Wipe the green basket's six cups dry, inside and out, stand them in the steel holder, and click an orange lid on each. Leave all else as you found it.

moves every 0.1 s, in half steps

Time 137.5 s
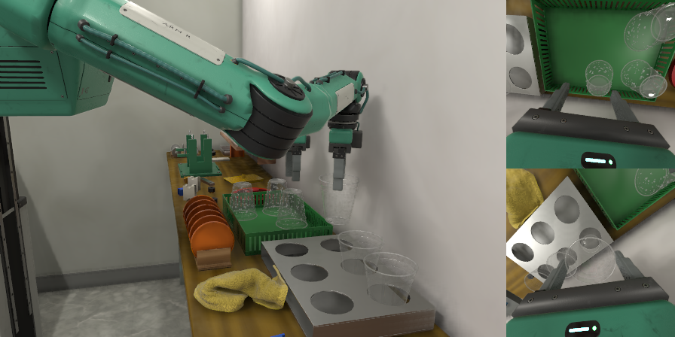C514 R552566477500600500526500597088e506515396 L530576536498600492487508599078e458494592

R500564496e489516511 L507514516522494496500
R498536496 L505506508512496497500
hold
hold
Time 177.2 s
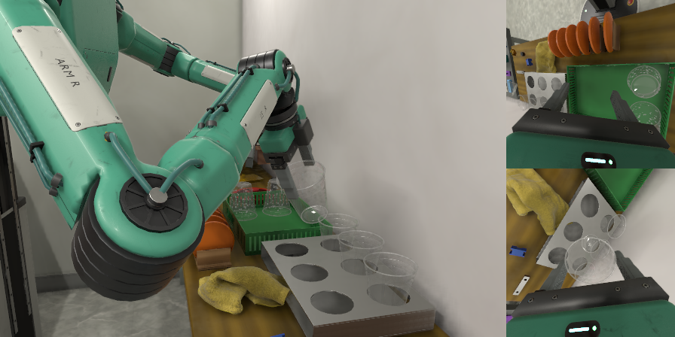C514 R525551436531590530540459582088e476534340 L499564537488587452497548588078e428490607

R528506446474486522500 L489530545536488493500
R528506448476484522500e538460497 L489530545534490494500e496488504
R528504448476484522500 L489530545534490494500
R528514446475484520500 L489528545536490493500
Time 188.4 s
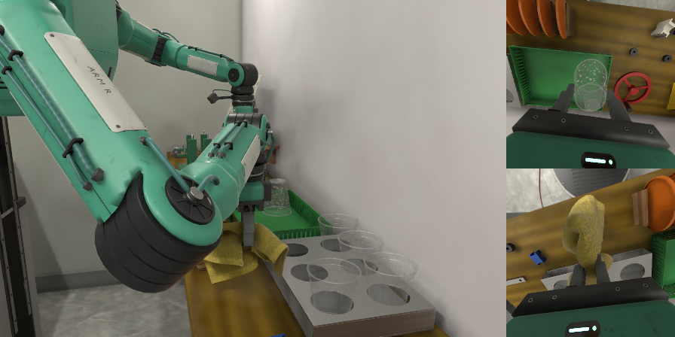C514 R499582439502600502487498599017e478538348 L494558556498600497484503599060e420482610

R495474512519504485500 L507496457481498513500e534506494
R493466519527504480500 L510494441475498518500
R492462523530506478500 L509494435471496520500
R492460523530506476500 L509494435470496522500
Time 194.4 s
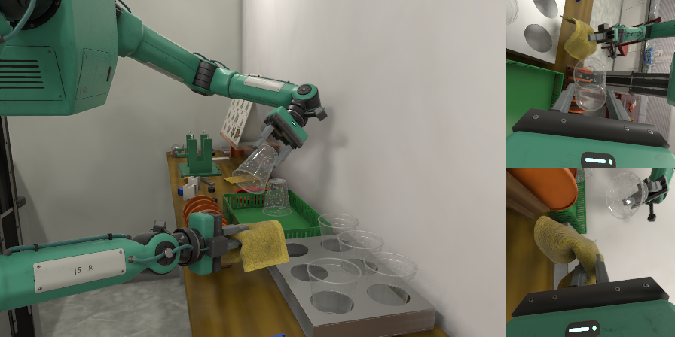C514 R498585453571513569505401513015e393559352 L510553501447562443432428485059e462505585

R515546507503516508500 L513518463520512472500
R519532507505526510500 L517518459520512472500
R514522505503526510500 L517520455522512472500
R508512501503518508500 L517520453522512472500
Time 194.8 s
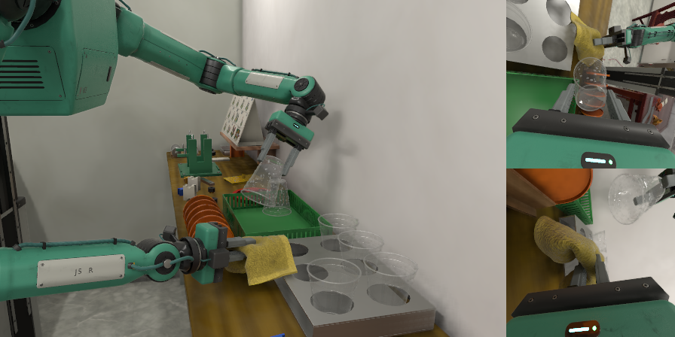C514 R502591454580515558512401510015e385561369 L513558492457581459417447482059e470503579

R504504498502510506500 L516518449522512472500
L518518449522512470500
L518520449522512470500
L520518450520512472500
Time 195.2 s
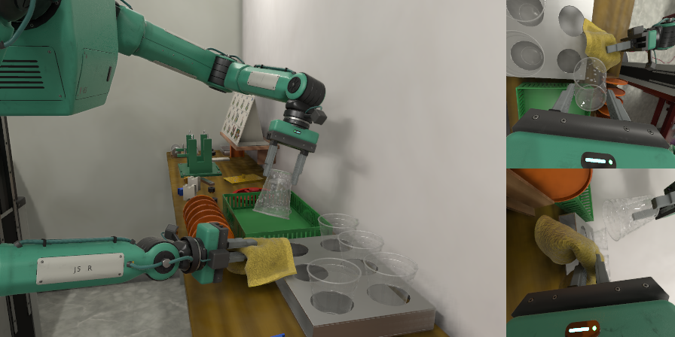C514 R502592454582516556514401509015e383561374 L518563481473594477406469483059e478502570

R498498500 L521518452520512472500
R498498500500502502500 L519522455522512472500
L517536461522512472500e534496447
L514552469520512472500e527504452
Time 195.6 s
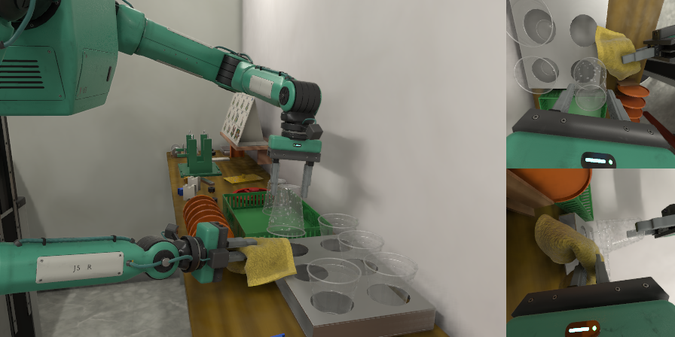C514 R502592454582517555514401509015e382561374 L522570472492600495401492489059e487501559

L507552483513508481500
L502540496507504489500
R498498500500500502500 L498522502504502494500
hold
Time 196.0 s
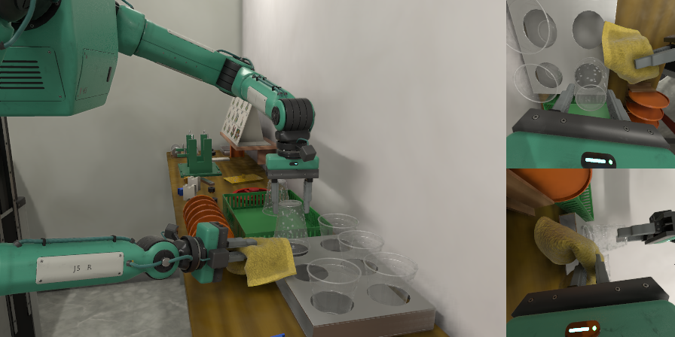C514 R502592454582517555514401510015e382561374 L523578471500600500400500492059e488504554

hold
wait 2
L500498500
hold
L500498500
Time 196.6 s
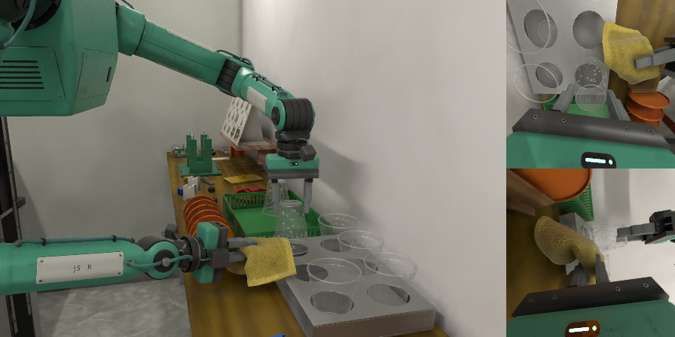C514 R502592454582517555514401510015e382561374 L523578471500600500400500492059e488504554

hold
L498498500
hold
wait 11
L498506500
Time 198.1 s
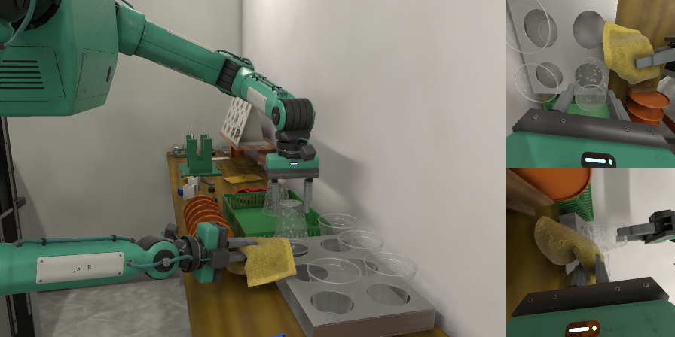C514 R502592454582517555514401510015e382561374 L524578471500600500400500492059e488504554

L498512500
R502500502 L498514498
R506498506 L498512498
R511498511 L496506500
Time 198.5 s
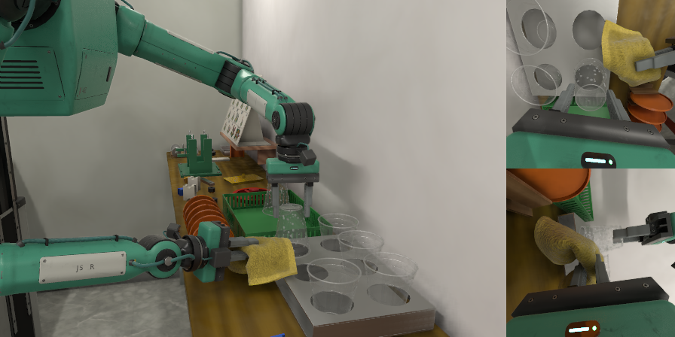C514 R503591455582517555514401510015e383562374 L524580471500600500400500492059e488505554

R517500515 L496502502
R523500518
R525498518
R521498515
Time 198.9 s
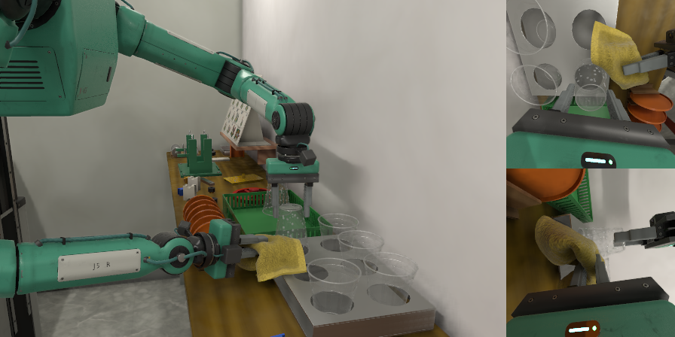C514 R509592459582517555514401510015e388564378 L524580471500600500400500492059e488505554

R513498511
hold
hold
hold
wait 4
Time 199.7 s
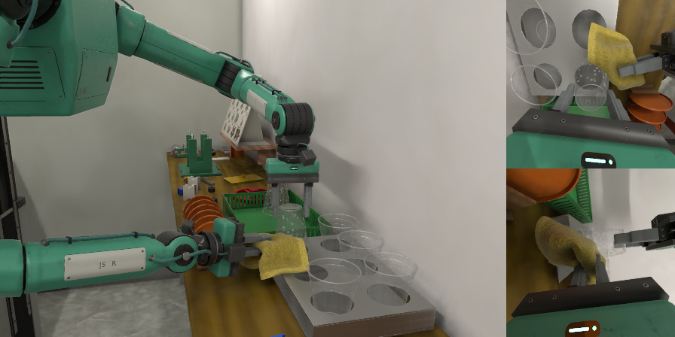C514 R510592460582517555514401510015e390564379 L524580471500600500400500492059e488505554

R506498504
R513498509
hold
hold
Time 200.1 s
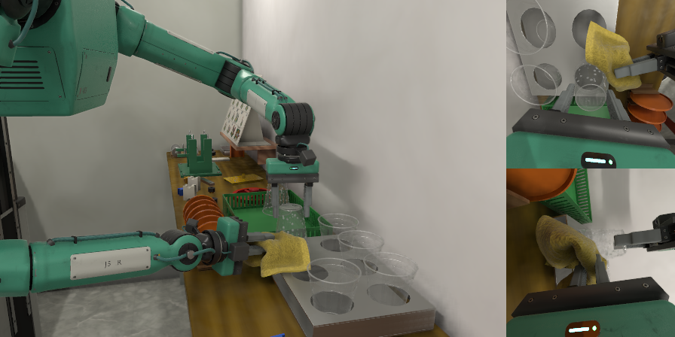C514 R512591461582517555514401510015e392565380 L524580471500600500400500492059e488505554

hold
hold
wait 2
R500500502
hold
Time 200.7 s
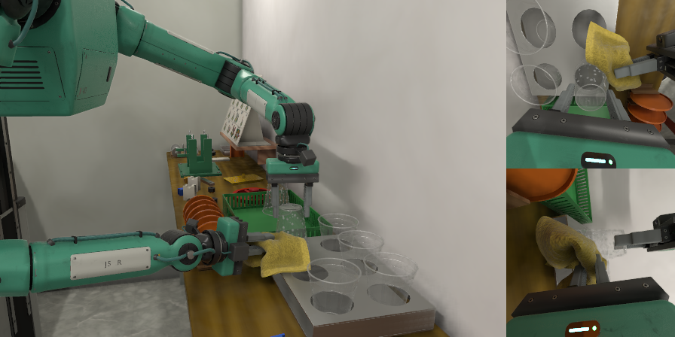C514 R512592461582517555514401510015e392565380 L524580471500600500400500492059e488505554

hold
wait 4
R504498504
R509498507
hold
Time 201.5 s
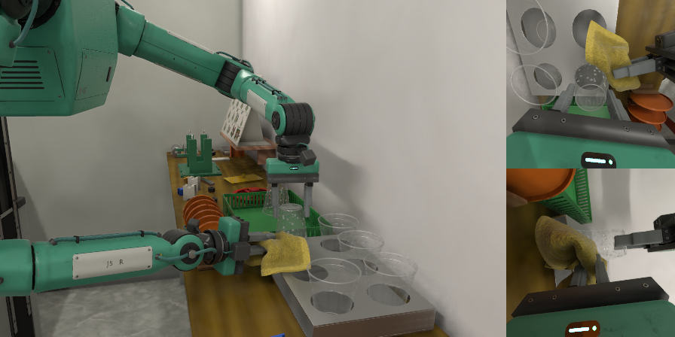C514 R513592462582517555514401510015e392565381 L524580471500600500400500492059e488505554

hold
hold
hold
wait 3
R502500500
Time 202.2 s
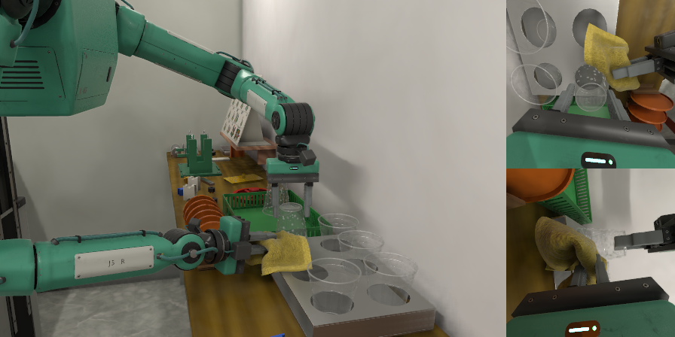C514 R513591462582517555514401510015e393565381 L524580471500600500400500492059e488505554

R502500502
R502498502
hold
hold
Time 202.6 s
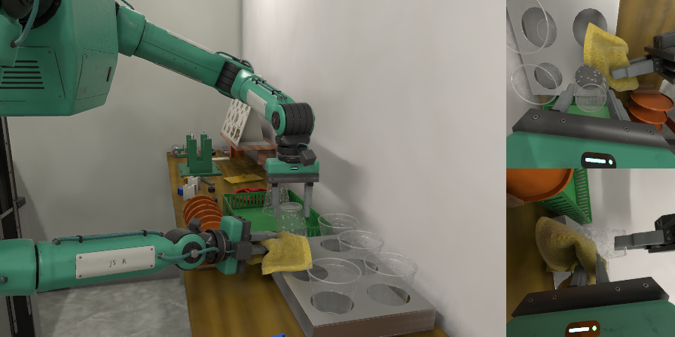C514 R513592462582517555514401510015e393565381 L524580471500600500400500492059e488505554

hold
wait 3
R508498493 L496504498
R513500487 L496508498
R504512496
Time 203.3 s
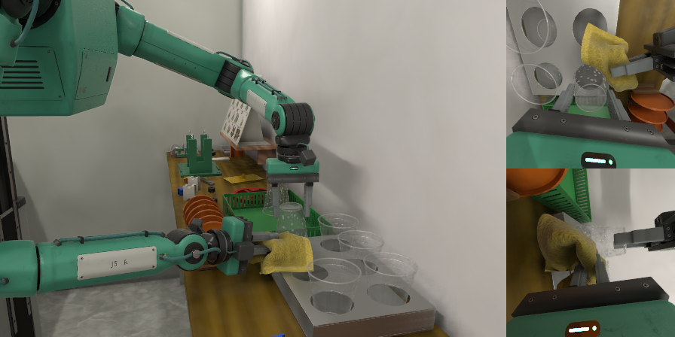C514 R514591461582517555514401510015e395566380 L524580471501600500400501492059e488505554

R489518511
R485504519
R491484521
R503472508
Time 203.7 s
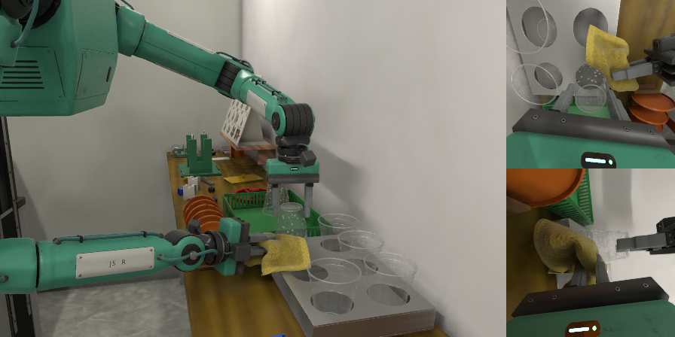C514 R513592464582517555514401510015e392565383 L524581471501600500400501492059e488505554

R511474489
R515492479
R513516481
R500526494
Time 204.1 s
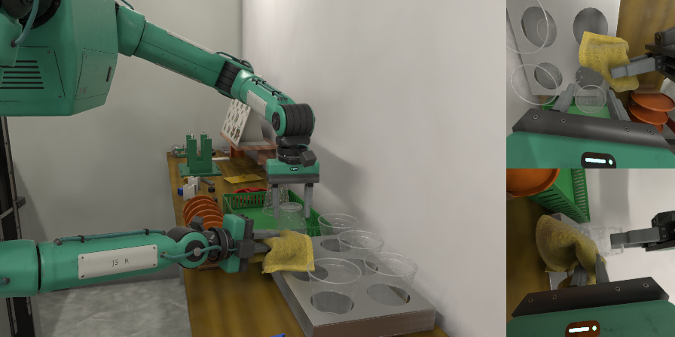C514 R515591461582517555514401510015e395566380 L524581471500600500400500492059e488505554

R487522509
R485504521
R492482523
R501472508
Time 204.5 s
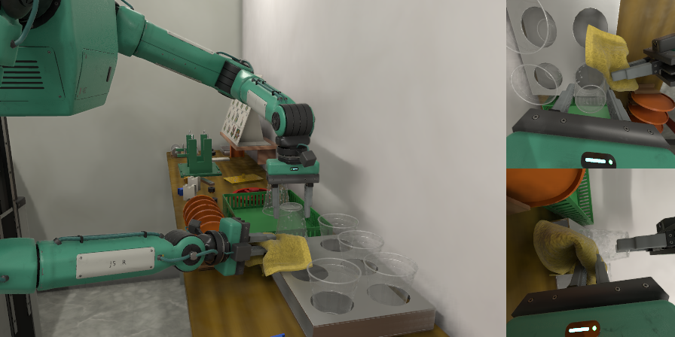C514 R513592464582517555514401510015e392565383 L524581471501600500400501492059e488505554

R509474489 L494504496500508502500
R501492484 L494504496500546502500e508488495
R489512485 L494504496500588502500
R487512491 L496502498500606500500e512476495
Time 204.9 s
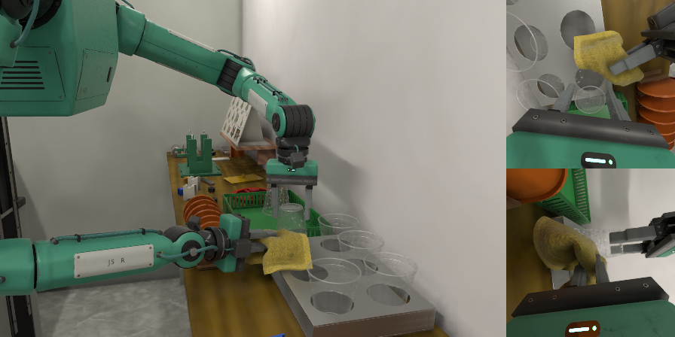C514 R513591462582517555514401510015e392565380 L524581471500600500404500527059e489503553

L496500500500610500500
L498500500500610500500e512474495
L498498500500608500500
R498500498 L498498498502608500500
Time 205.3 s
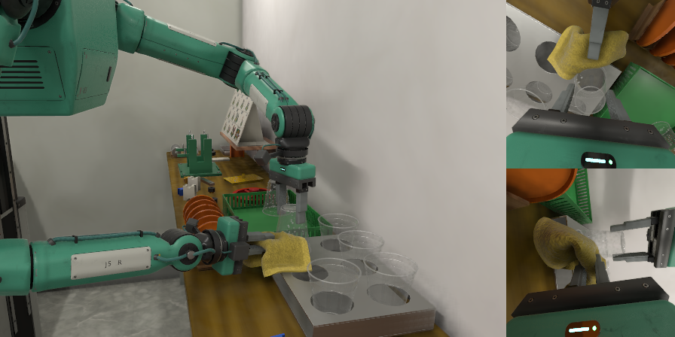C514 R512591461582517555514401510015e392565380 L523581471500600500455500589059e491497553

R498500498 L498498498502608500500e510476495
L500498500500608500500
R502498500 L498498500500608500500e510478493
R514498497 L498498500500608500500
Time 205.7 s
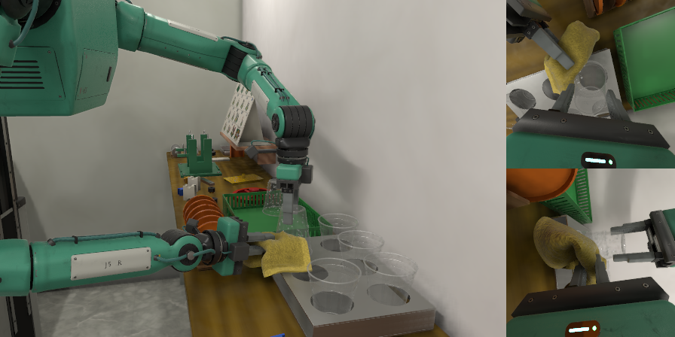C514 R512592461582517555514401510015e392565380 L523582471500600500536500593059e493493552

R522500496 L498498500500600500500
R508510503 L498498498500562500500e506488494
R491516513
R487502521
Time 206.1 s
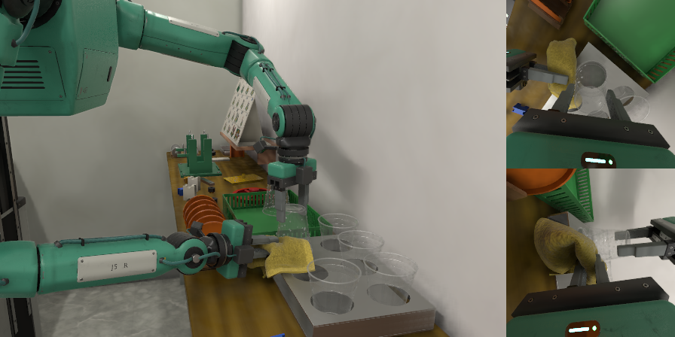C514 R514594462582517555514401510015e393565381 L524581471500600501575499566060e494489551

R492480523
R503470508
R511474491
R517492483
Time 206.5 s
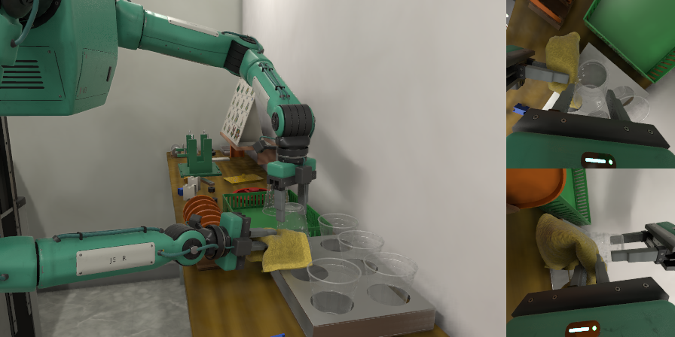C514 R514590463582517555514402510015e393565382 L524581471501600500575499566059e494489551

R513514483
R500522496
R487522511
R485504519
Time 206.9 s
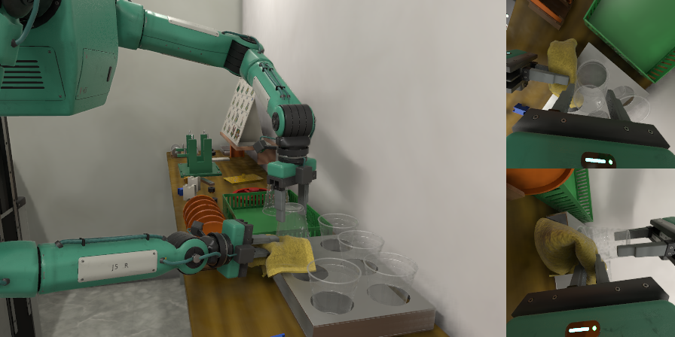C514 R514594462582517555514401510015e394565381 L524581471500600500575499566059e494489551

R491482521
R501472508
R508474493 L494502496500508502500
R501492486 L494502496500546502500
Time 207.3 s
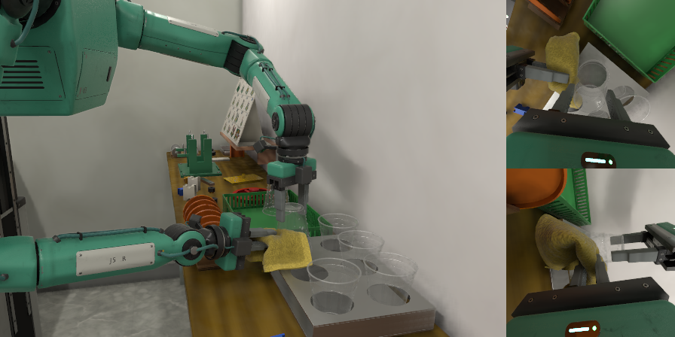C514 R514590463582517555514402510015e393565382 L524581471501600500577499564059e494489551

R489512485 L494504496500586502500
R487512491 L494504498500604500500e506482496
L496502500500608500500
L498500502500610500500
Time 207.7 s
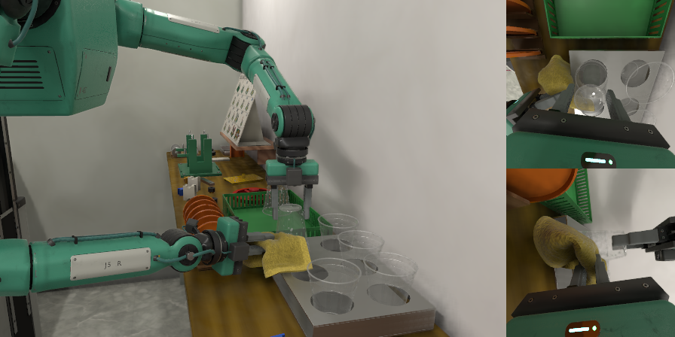C514 R512591461582517555514401510015e391565380 L523581471500600500600500496059e496486550

R502500498 L498500500500610500500e506486494
R507498489 L496500498500610500500
R511500481 L496500498500602500500
R498510494 L498500498500562500500e504490494
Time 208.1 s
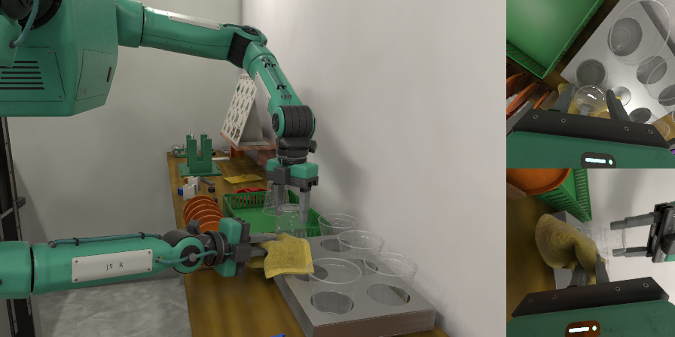C514 R513592459582517555514401510015e393565378 L523581471499600500566500424059e496483549

R483518513 L498498498500522500500
R482502525
R488482527
R501472510
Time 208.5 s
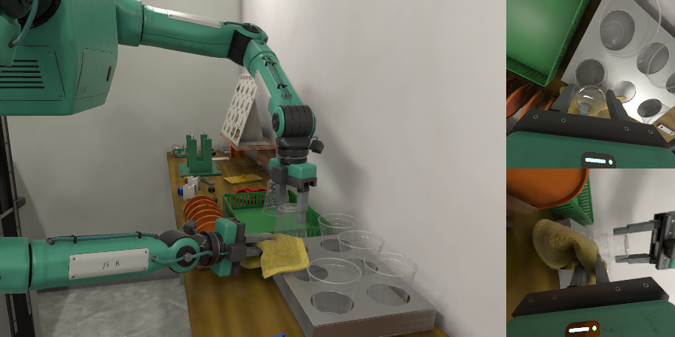C514 R511593463582517555514401510015e390564383 L524581471499600500558500418059e497482548

R513476485
R520494474
R516514477
R500526494
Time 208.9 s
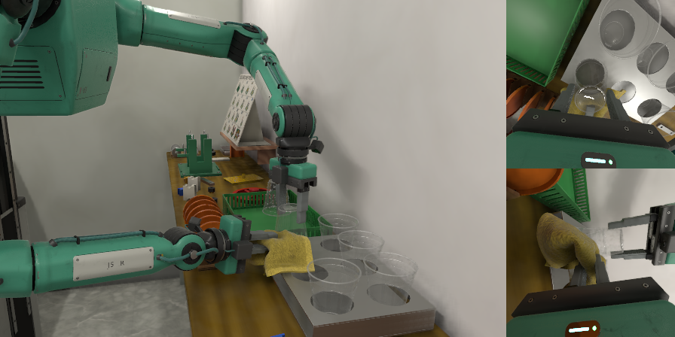C514 R514590460582517555514401510015e393565378 L524581471499600500558500418059e497482548

R483524513
R480502526
R488482527
R503472508
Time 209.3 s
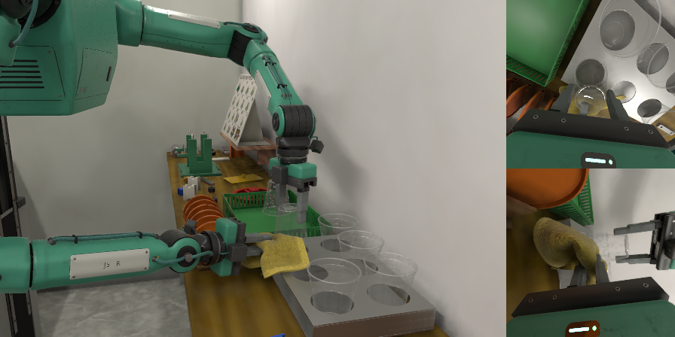C514 R511592463582517555514401510015e390565383 L524581471499600500558500418059e497482548

R513472489
R513482487
hold
R500496500
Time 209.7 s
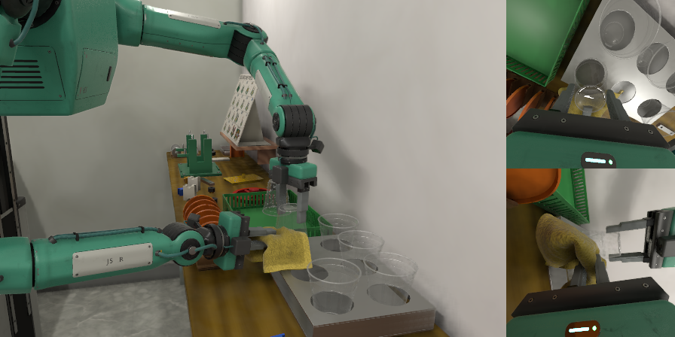C514 R513589462582517555514401510015e392565380 L524581471499600500558501418059e497482548

hold
hold
hold
hold
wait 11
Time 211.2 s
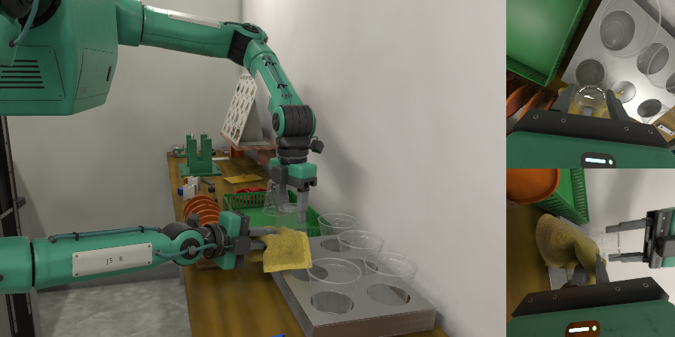C514 R513589462582517555514401510015e392565380 L524581471499600500558500418059e497482548

R494488494498494504500
R485476487494488504500
R476462476488480507500
R470452470485474509500 L498498498
